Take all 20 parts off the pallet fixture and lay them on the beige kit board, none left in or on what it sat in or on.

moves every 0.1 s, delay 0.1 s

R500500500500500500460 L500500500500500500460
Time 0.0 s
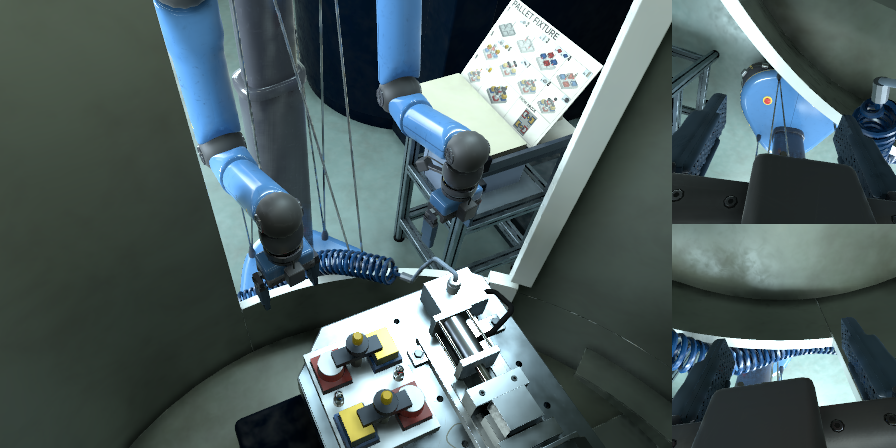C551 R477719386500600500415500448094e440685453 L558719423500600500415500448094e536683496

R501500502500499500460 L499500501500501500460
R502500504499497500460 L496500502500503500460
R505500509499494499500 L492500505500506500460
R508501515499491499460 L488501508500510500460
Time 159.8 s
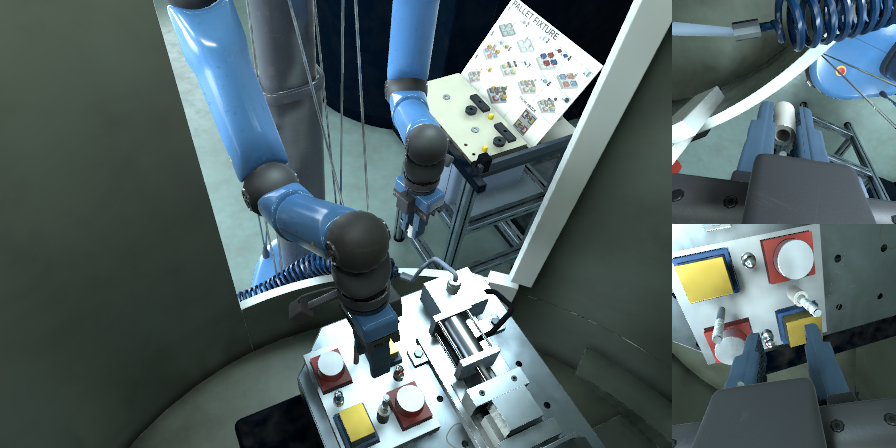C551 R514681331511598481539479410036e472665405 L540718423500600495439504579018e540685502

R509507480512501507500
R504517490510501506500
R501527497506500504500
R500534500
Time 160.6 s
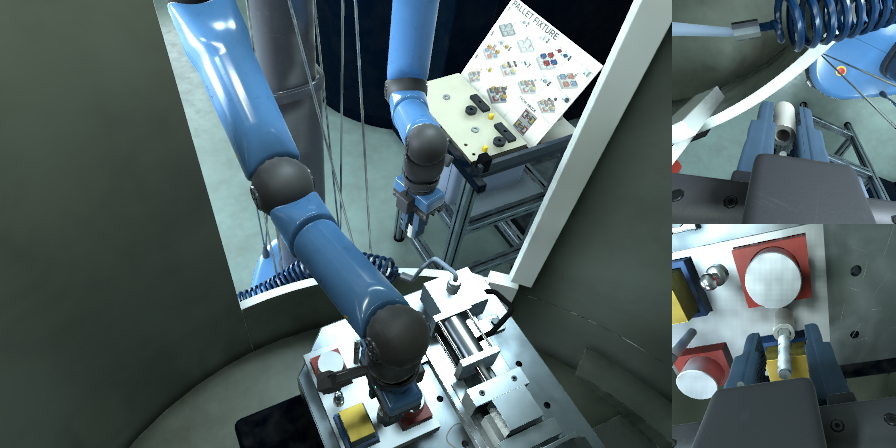C551 R518702323500600500539500408036e479650392 L540718423500600495439504579018e540685502

R500517500
R500510500
R500504500
hold
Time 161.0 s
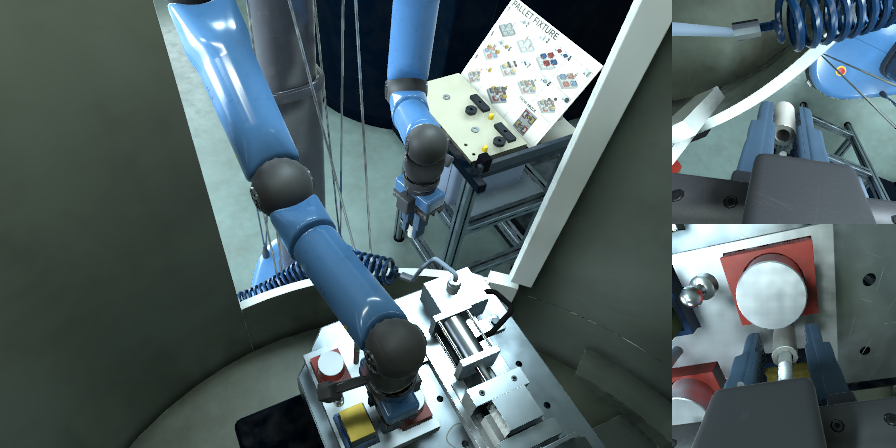C551 R518709323500600500539500408036e478651392 L540718423500600495439504579018e540685502

hold
R500500500500500500473
hold
hold
hold
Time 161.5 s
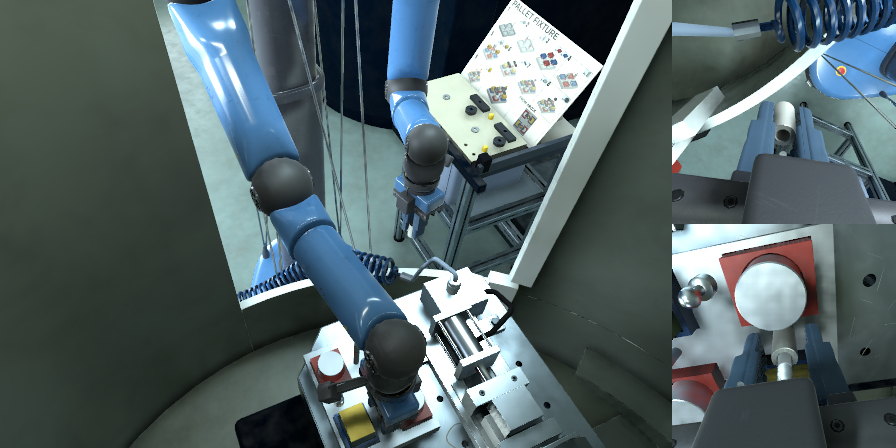C551 R518709323500600500539500408033e478651392 L540718423500600495439504579018e540685502

hold
hold
R500498501
R500493501
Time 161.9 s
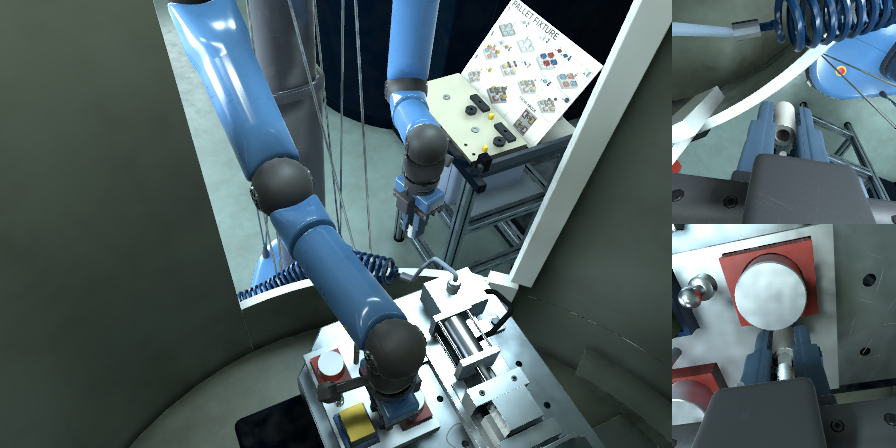C551 R518709323500600500539500408019e478651392 L540718423500600495439504579018e540685502

R500487500
R500477500
R500469500
R500465500
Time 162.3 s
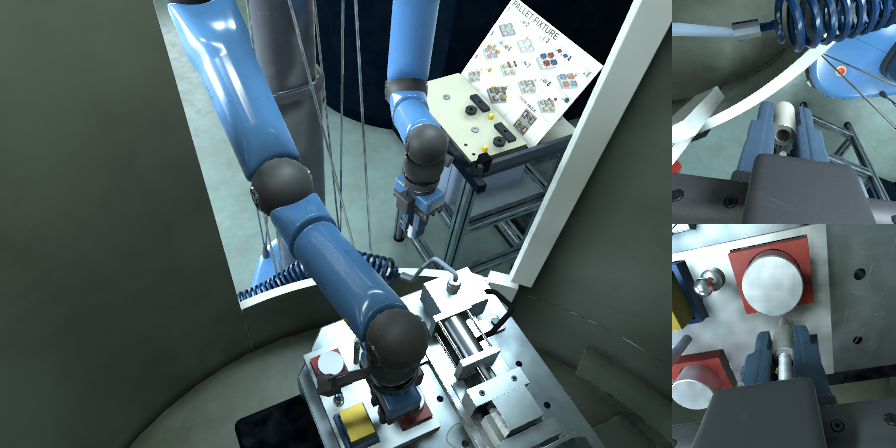C551 R518701323500600499539499408019e478651392 L540718423500600495439504579018e540685502

R500465500
R500465500500500500500
R499467501498500499500
R498474504494500496500
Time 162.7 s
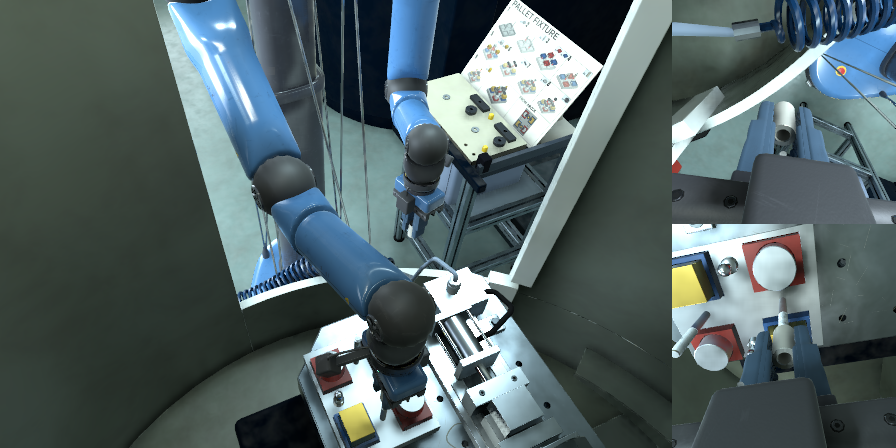C551 R518685323501600499539498408019e479648391 L540718423500600495439504579018e540685502

R495484510490499494500
R490494520488498493500
R485501530487497493500
R480504538487497494500
